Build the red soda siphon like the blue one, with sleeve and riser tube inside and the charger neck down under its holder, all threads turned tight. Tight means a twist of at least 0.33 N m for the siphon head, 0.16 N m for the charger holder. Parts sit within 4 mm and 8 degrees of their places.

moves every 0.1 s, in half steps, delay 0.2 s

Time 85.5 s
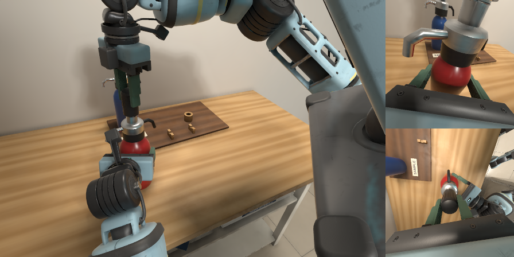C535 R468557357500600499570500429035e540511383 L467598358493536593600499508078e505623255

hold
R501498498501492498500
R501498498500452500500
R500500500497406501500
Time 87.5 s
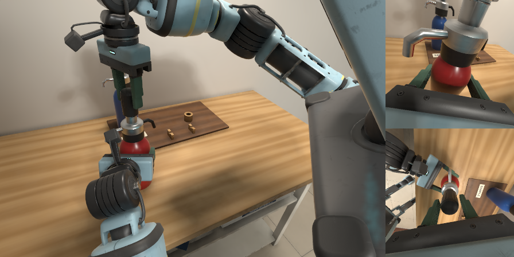C535 R468558357502600500411501545047e534525389 L467598358493536593600499508078e505623255

R499500502497380501500
R500500500497380501500
R501500498497380501500
R501500498499380502500
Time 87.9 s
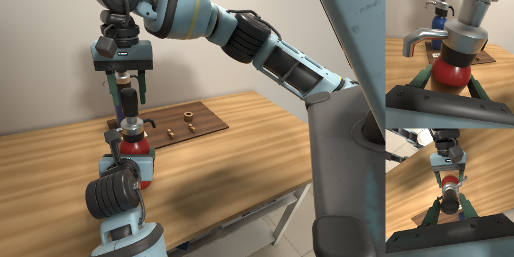C535 R468558357501600499409501458047e533528389 L467598358493536593600499508078e505623255

R500500500499380502500
R502500501499380502500e499504502
R502500501497380501500
R500498500497388501480
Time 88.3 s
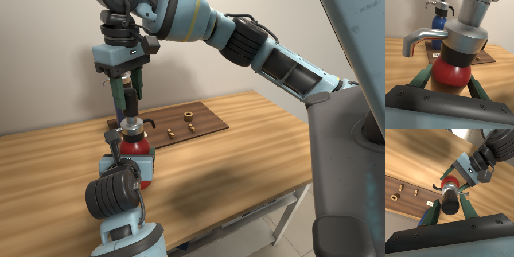C535 R468558357501600500476500403047e532530390 L467598358493536593600499508078e505623255

R500500500500428500500
hold
R500500500500496500500
hold
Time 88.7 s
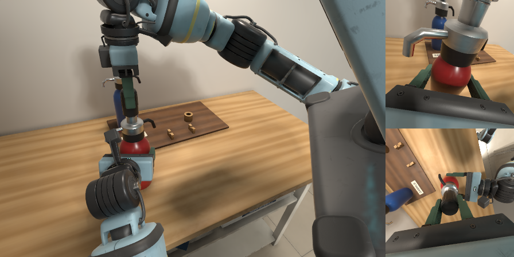C535 R468558357502600500530499404035e532531390 L467598358493536593600499508078e505623255

hold
R500500500501550498500e511480499
R500502500503598499500
R502502501503618499500
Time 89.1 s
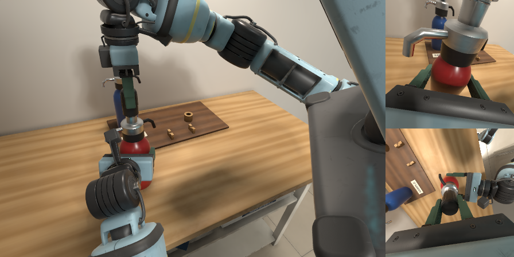C535 R468558357502600499516499401035e533529389 L467598358493536593600499508078e505623255

R502502501503618499500e506486500
R501502503503618497500
R500502500503618497500
R502502501503620497500
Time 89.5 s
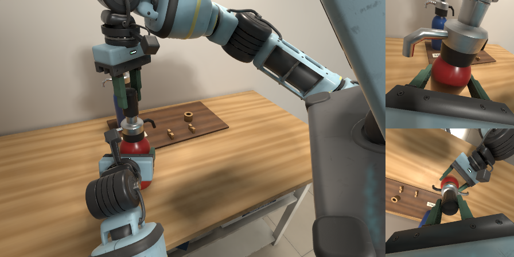C535 R468558357501600499435499424035e534526390 L467598358493536593600499508078e505623255

R502502501503620497500
R501502503504618495500e507482492
R502502501504618495500
R502502501504618495500
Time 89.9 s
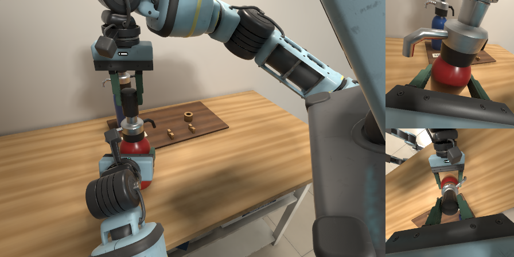C535 R468558357500600499400500503035e535523389 L467598358493536593600499508078e505623255

R502502501501618496500
R502502501501612496500
R502502501501606496500
R502502501503608497500
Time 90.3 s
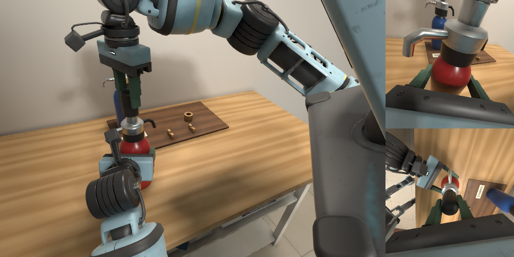C535 R468558357501600499437501578035e536521388 L467598358493536593600499508078e505623255

R502502501503614497500
R502502501503618497500
R502502501503620497500
R502502501503618497500
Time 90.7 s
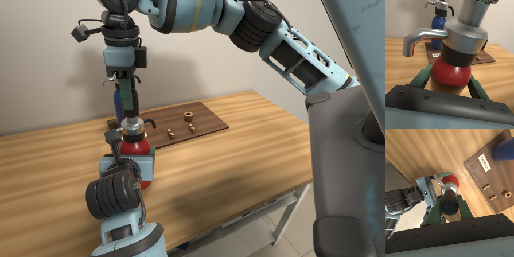C535 R468559357501600499515501599035e537518387 L467598358493536593600499508078e505623255

R502502501503618497500
R502502501505618497500e507480485
R502504501506618496500
R502504501504620495500
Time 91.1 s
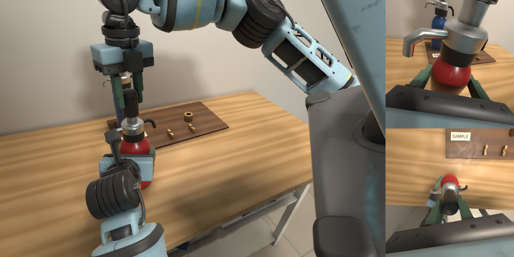C535 R468559357500600498586500551035e538515386 L467598358493536593600499508078e505623255

R503504503504620495500
R504504501504618495500e506480481
R502504501504616495500
R503504499501590496500
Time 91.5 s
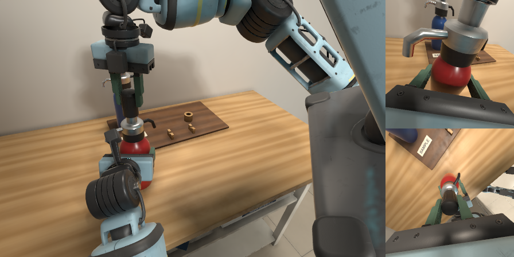C535 R468559357500600499594499466035e540511383 L467598358493536593600499508078e505623255

R502504501501554498512
R502504501501524498500
hold
R501498498
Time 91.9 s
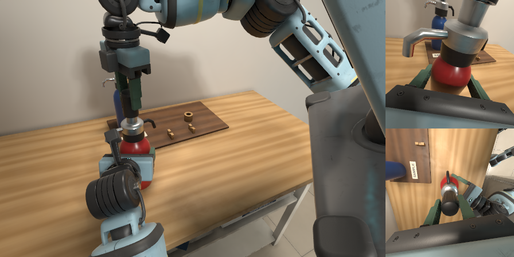C535 R468559357501600500569499427047e541509381 L467598358493536593600499508078e505623255

hold
R500498500500464500500
R500498500497414501500e487530525
R500500500497388501500
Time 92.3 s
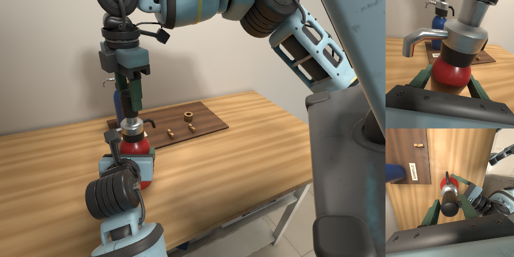C535 R468559357501600500575499434047e540510381 L467598358493536593600499508078e505623255

R499500502497382501500
R500498500499380502500
R500500500497380501500
R501500498497380501500
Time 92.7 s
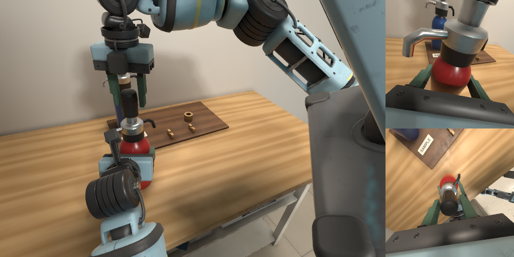C535 R468559357501600500599499514047e538516386 L467598358493536593600499508078e505623255

R500500500497380501500
R500500500499384502500
R500500500499390502500e500510506
R502500501497392501500e501500503
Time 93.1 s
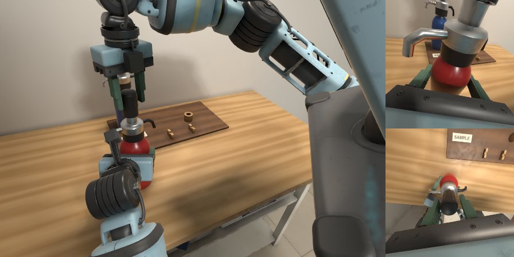C535 R468559357502600500552499586047e536520387 L467598358493536593600499508078e505623255

R500500500497386501500
R500500500497382501500
R500500500497380501500
R500498500497380501500
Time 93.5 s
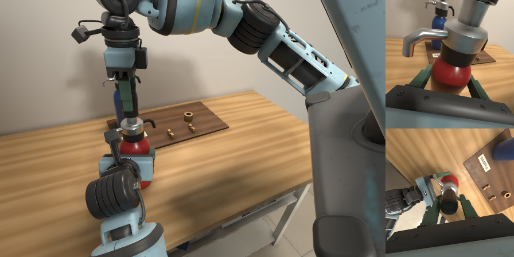C535 R468559357502600500470501596047e536522388 L467598358493536593600499508078e505623255

R501500498497380501500
R501500498499380502500e496508501
R500500500499378502500
R500498500497378501500
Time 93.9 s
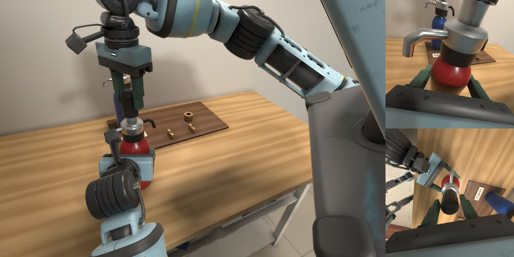C535 R468559357502600500407502537047e534525389 L467598358493536593600499508078e505623255

R500500500497380501500
R500500500497380501500
R500500500497380501500
R501500498497380501500e496504499
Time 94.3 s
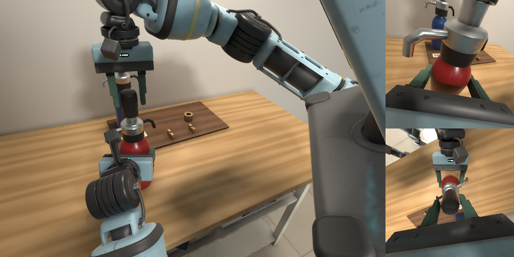C535 R468559357501600500413501450047e533528390 L467598358493536593600499508078e505623255

R502500501499380502500
R502498501499380502500
R500500500499380502500
R499500497497402501480
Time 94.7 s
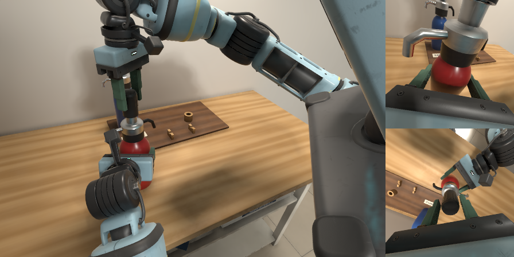C535 R468559357502600500485500401047e533529390 L467598358493536593600499508078e505623255

R501500498500448500500
hold
hold
hold
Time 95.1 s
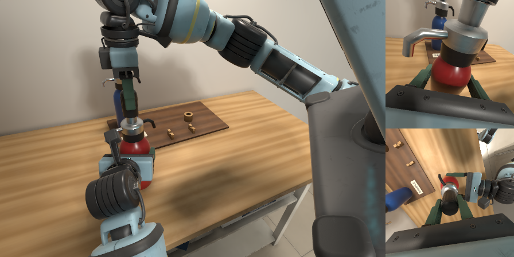C535 R468559357501600500530499405035e532530390 L467598358493536593600499508078e505623255

hold
R502500501500548500490e508486503
R502500501501598498500e511474499
R500500500501618498500
R500502500503618497500
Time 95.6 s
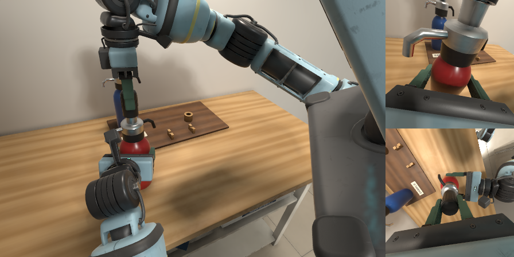C535 R468559357501600499506499400035e533528390 L467598358493536593600499508078e505623255

R500502500503618497500e506486496
R502502501503620497500
R501502503503620497500
R501502503503618497500
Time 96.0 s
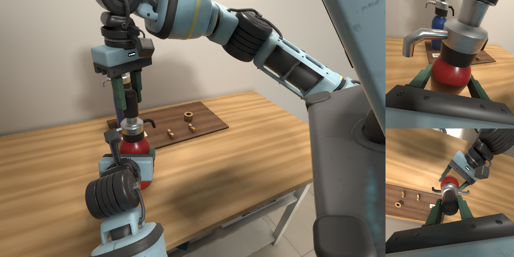C535 R468559356501600499427500432035e535525389 L467598358493536593600499508078e505622255

R503502503504618495500
R504502501504618495500e507484492
R502502501502618494500
R502502501501618496500
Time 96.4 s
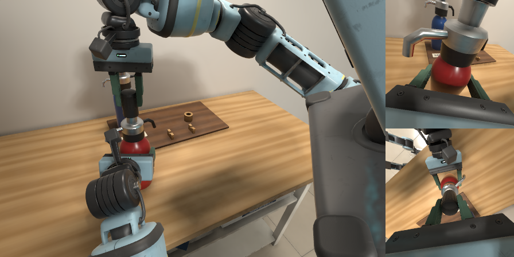C535 R468559357500600499401500514035e536522389 L467598358493536593600499508078e505623255

R502502501501614496500
R502502501501606496500
R503502499501608496500
R503502499501614496500
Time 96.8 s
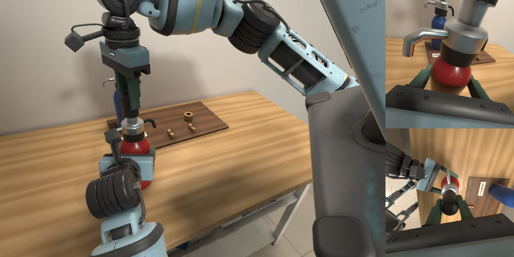C535 R468559357501600499445501584035e537520388 L467598358493536593600499508078e505623255

R502502501501618496500
R502502501503618497500
R502502501503618497500
R502502501503618497500e507480485
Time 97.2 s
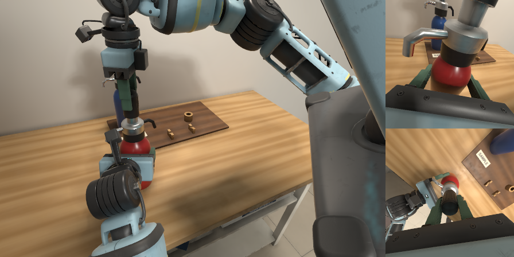C535 R468559357501600499526501596035e538517387 L467598358493536593600499508078e505623255

R502502501503618497500
R502504501504618495500
R504504501504620495500
R504504501504620495500
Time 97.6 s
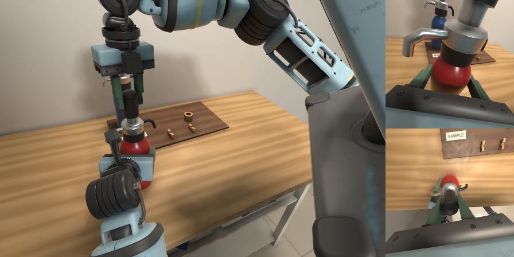C535 R468559357500600499591501541035e539513384 L467598358493536593600499508078e505623255

R504504501502618494500e505480479
R502504501502616494500
R502504501502590494500
R502504501501552496512e496504499
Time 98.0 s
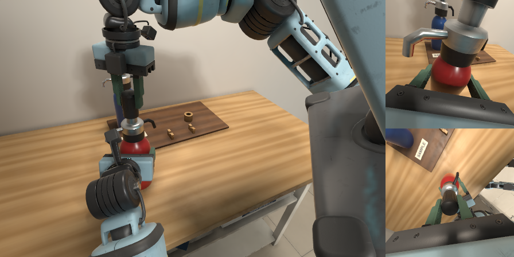C535 R468559357500600499590500456035e541509381 L467598358493536593600499508078e505623255

R502504501501524498500
hold
hold
R501498498501498498500
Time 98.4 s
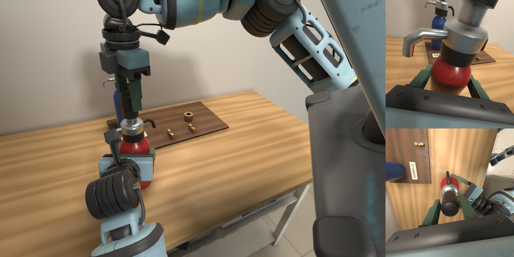C535 R468560357501600500568499427047e541509381 L467598358493536593600499508078e505623255

R501498498498464499500e490520516
R501500498497416501500
R501500503497388501500
R500498500499380502500
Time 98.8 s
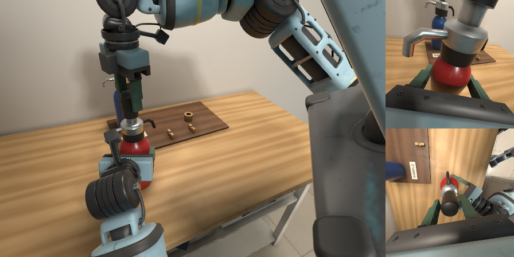C535 R468560357501600499581498441047e539512383 L467598358493536593600499508078e505623255

R501500498497380501500
R500500500497380501500
R500500500497380501500
R500500500497378501500
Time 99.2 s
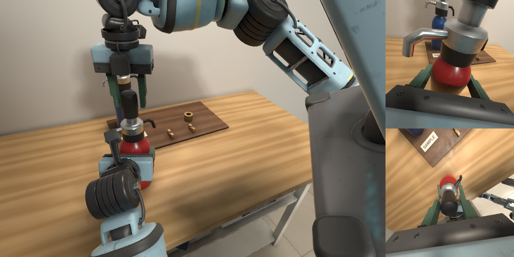C535 R468560357502600499597498525047e538517386 L467598358493536593600499508078e505623255

R500500500497380503500
R500500500497380503500
R501498498499384502500e499504502
R501500498499392502500
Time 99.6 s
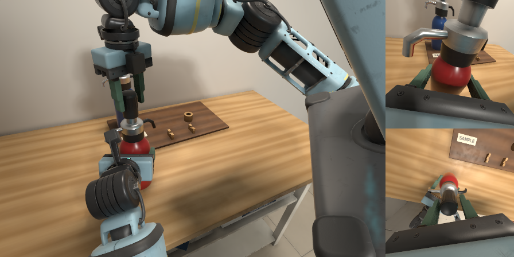C535 R468560357501600499540500591047e536521388 L467598358493536593600499508078e505623255

R501498498499392502500
R499500502497386501500e497510503
R499500502497382501500
R500500500497380501500
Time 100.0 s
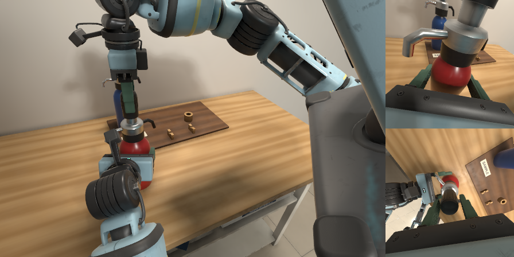C535 R468560357501600500459501591047e536522389 L467598358493536593600499508078e505623255

R501500498497380501500
R500500500499380502500
R502500501499378502500
R501500498497378501500
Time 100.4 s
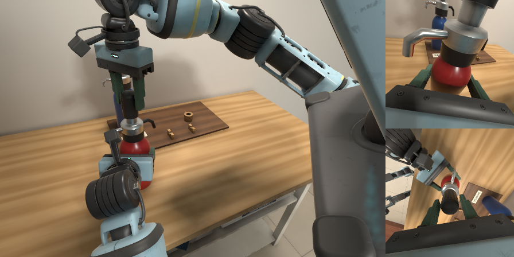C535 R468560357501600499403502526047e534525390 L467598358493536593600499508078e505623255

R500500500497380501500e497506501
R500498500499380502500
R500498500499380502500
R501500498497380501500
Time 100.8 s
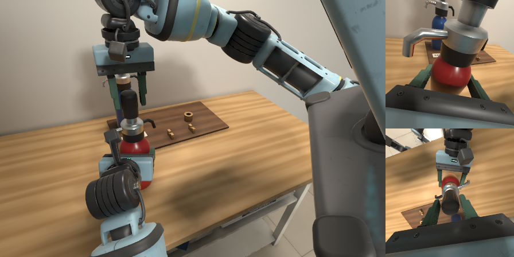C535 R468560357501600499420501441047e534527390 L467598358493536593600499508078e505623255

R500502500497380501500
R500500500499380502500
R500500500499402502480
R501500498500448500500
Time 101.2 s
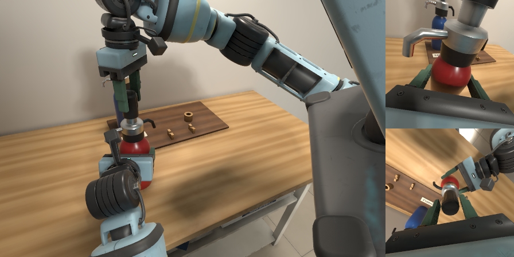C535 R468560357501600499496499400047e533530390 L467598358493536593600499508078e505623255

hold
hold
hold
hold
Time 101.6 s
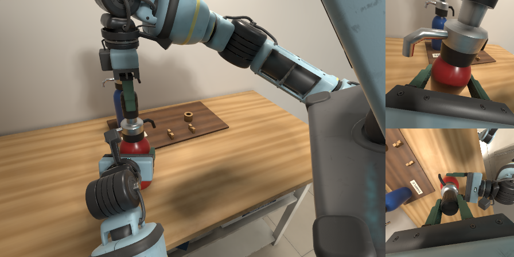C535 R468560357501600499530499405035e532531390 L467598358493536593600499508078e505623255

R502500501501548498500
R502500501501598498500e509476499
R502500501503618499500e512464496
R502500501503618497500
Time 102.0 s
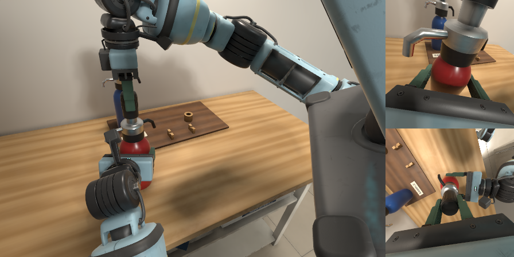C535 R468560357501600499506499400035e533529390 L467598358493536593600499508078e505623255

R500500500503618497500
R499500502503620497500
R501500503503620497500
R504500501503618497500e506484496
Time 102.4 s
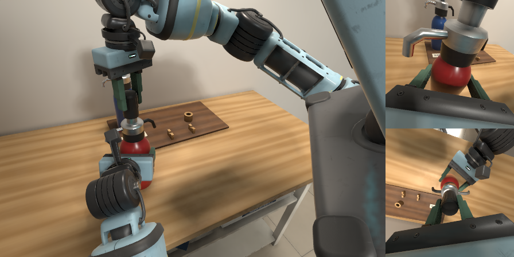C535 R468560357501600499427500432035e534525390 L467598358493536593600499508078e505623255

R504502501503618497500
R502502501503618497500
R502502501502612494500
R502502501501606496500
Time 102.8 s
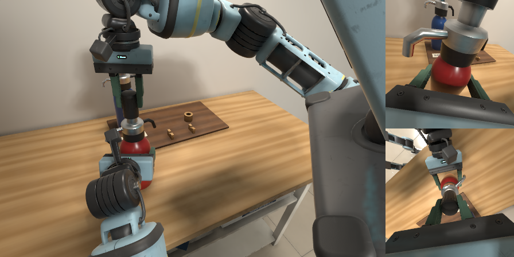C535 R468560357500600499401500513035e536522389 L467598358493536593600499508078e505623255

R502502501501608496500
R502502501501614496500
R502502501501618496500
R502502501501618496500
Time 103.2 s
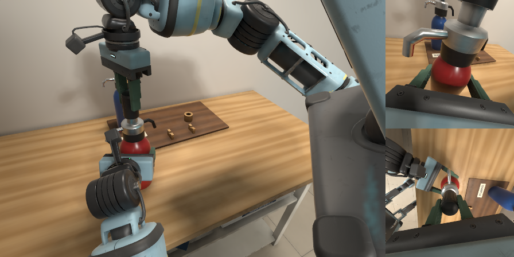C535 R468560357500600499442501582035e536520388 L467598358493536593600499508078e505623255

R502502501501618496500e506480487
R502502501503620497500
R503502499503620497500
R502502501503618497500
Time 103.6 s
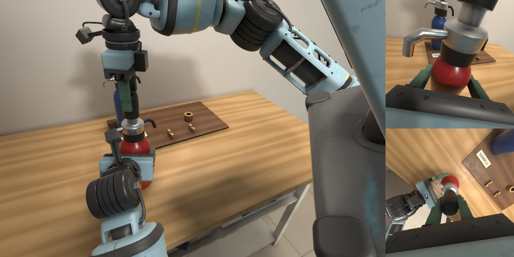C535 R468560357501600499526501597035e538516386 L467598358493536593600499508078e505623255

R502502501503618497500
R504502501504618495500
R504502501504618495500e504480480
R504502501502618494500
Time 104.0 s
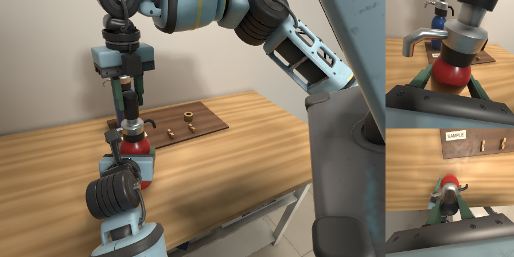C535 R468560357500600499591500541035e539513384 L467598358493536593600499508078e505623255

R502502501502618494500
R502504501502618494500
R503504499501592496500
R504502501501552496512
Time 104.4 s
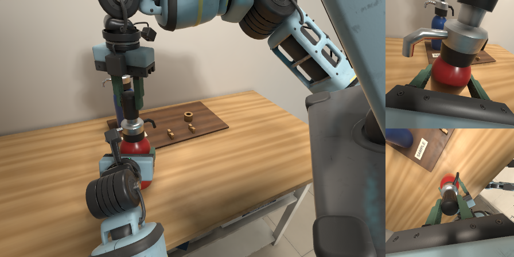C535 R468560357500600499590499456035e541509381 L467598358493536593600499508078e505623255

R502502501501522496500e497508503
hold
hold
R501500498500498500500
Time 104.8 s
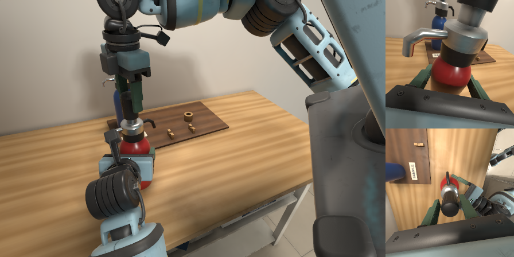C535 R468560357501600500568499427047e540510381 L467598358493536593600499508078e505623255

R501500498500464500500e495516515
R501500498497416501500
R499500502497388501500
R500498500497382501500
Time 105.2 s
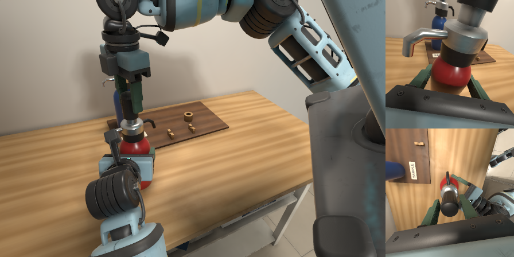C535 R468560357502600500581499441047e539512383 L467598358493536593600499508078e505623255

R500498500497380501500
R500500500497380501500
R500500500497380503500
R500500500497380503500
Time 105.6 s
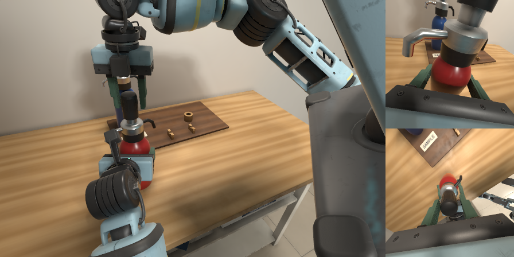C535 R468560357502600499597498525047e538517386 L467598358493536593600499508078e505623255

R500500500499380502500e496512505
R501500498499382502500
R501498498497386501500
R500500500497390501500e499508504
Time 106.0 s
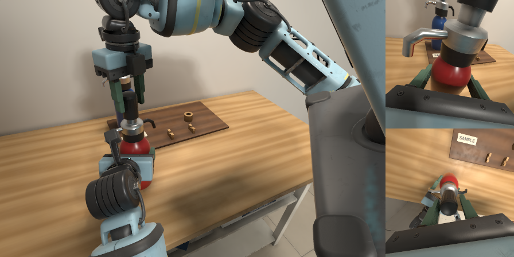C535 R468560357501600500541500591047e536520388 L467598358493536593600499508078e505623255

R500500500497392501500
R500500500499388502500
R500500500499382502500
R500500500497380501500e497510503
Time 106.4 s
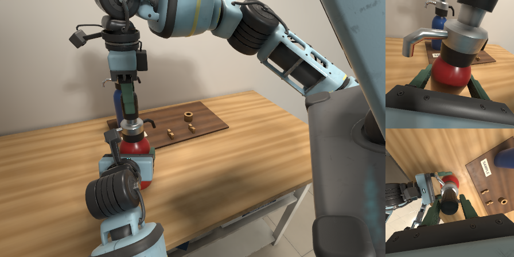C535 R468560357502600499461501592047e535522389 L467598358493536593600499508078e505623255

R502500501497380501500
R500500500497380501500
R500500500497380501500
R500498500499380502500
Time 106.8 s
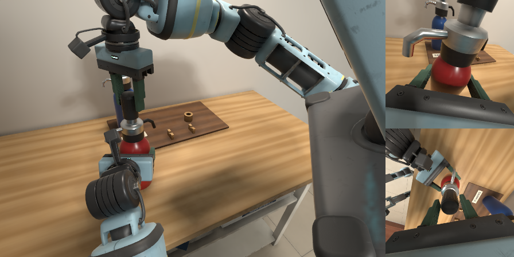C535 R468560357501600500404502527047e535525390 L467598358493536593600499508078e505623255

R500500500499380502500
R501500498497380501500e497508501
R501500498497380501500
R500500500497380501500
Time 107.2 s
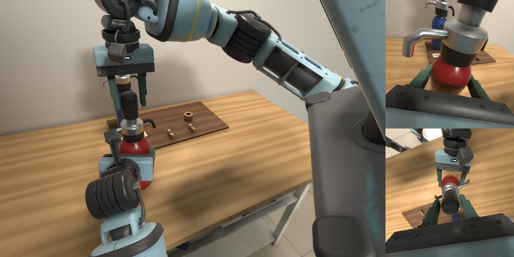C535 R468560357501600500419501442047e534528390 L467598358493536593600499508078e505623255

R500500500499404502480
R500498500500450500500
hold
hold
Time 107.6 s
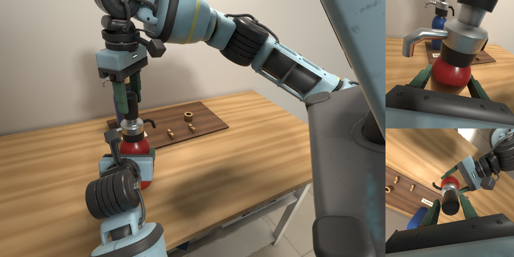C535 R468560357501600499481500402036e533530390 L467598358493536593600499508078e505623255

hold
hold
R502502501502550501490e511474499
R502502501503598499500
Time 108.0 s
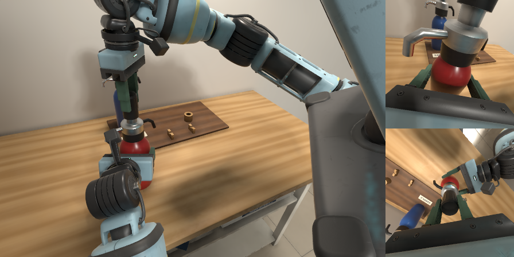C535 R468560357502600499483500401035e533530390 L467598358493536593600499508078e505623255

R502502501503618499500
R499502502503620497500
R501502503503620497500e504482493
R501502503503620497500
